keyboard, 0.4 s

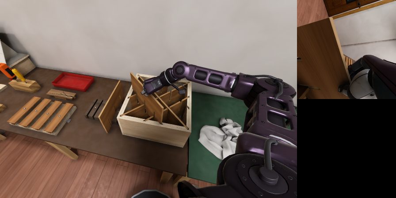R -7 445 424, -33 82 47, -84 -4 -53, 3, tips 13 30 104, 20 45 105, 6 45 105, -8 34 48, -17 32 45. Base. Head -24 49. Camera 745, 0 76 65, 100 0 0

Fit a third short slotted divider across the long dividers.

> f58 x3
